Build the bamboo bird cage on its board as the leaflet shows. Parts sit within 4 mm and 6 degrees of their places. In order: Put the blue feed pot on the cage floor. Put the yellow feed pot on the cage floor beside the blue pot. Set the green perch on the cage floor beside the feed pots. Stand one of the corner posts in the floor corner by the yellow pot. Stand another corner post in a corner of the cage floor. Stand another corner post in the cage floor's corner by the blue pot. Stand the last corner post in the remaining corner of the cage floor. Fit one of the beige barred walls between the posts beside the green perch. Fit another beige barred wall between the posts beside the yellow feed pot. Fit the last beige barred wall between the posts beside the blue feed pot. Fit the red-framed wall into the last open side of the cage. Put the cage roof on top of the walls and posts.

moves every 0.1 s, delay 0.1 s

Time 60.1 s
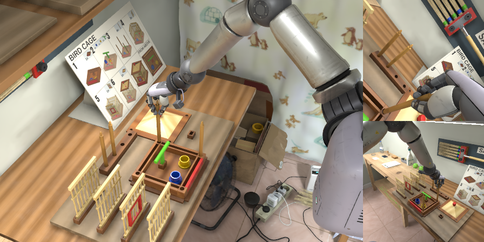C542 R482708492495600505408494539003t513530604i520542605m505548606r492531552e547607462

R501506499
R500506499
R500506499
R500507499
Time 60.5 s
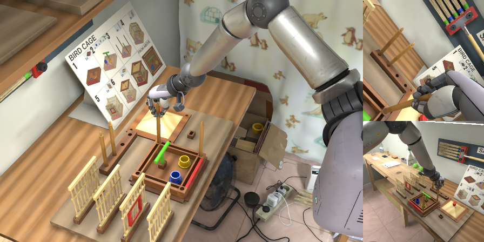C542 R482710492495600505408493539003t513530604i520542605m505548606r492531552e546609462

R500507498
R500506498
R500506499
R501506499
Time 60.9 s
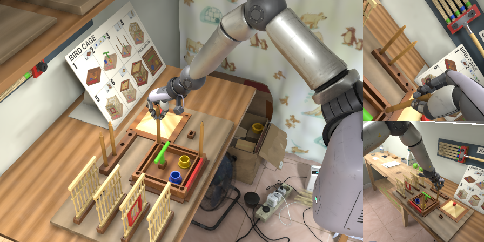C542 R482713492495600505408493539003t513530604i520542605m505548606r492531552e545610463

R501506499
R501504499
hold
hold
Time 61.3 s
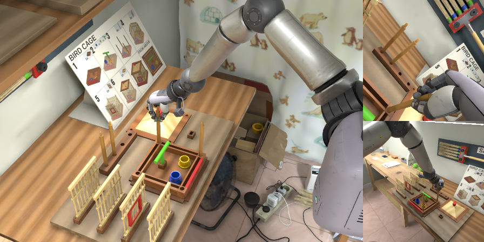C542 R482715492495600505408493539003t513530604i520542605m505548606r492531552e545612463

hold
Rt499506498m500495498r500499501
Rt500502500i500499500m500498500
Rt500499500i500501500m500501500r500501500
Rt500498500i500502500m500502500r500501499
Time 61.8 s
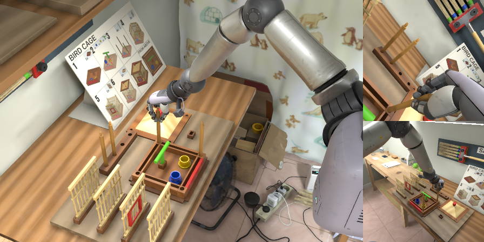C542 R482715492495600505408493539003t513529604i520542605m505548606r492530553e545612463

Rt500497500i500504500m500503500
Rt500496500i500505500m500504500
Rt500492500i500512500m500508499r500501501
Rt500495500i500511500m500506499r500502502
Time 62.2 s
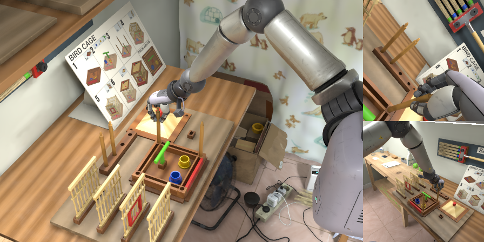C542 R482715492495600505408493539010t513526604i520546605m505552606r492531552e545612463

Rr500502503
hold
hold
hold
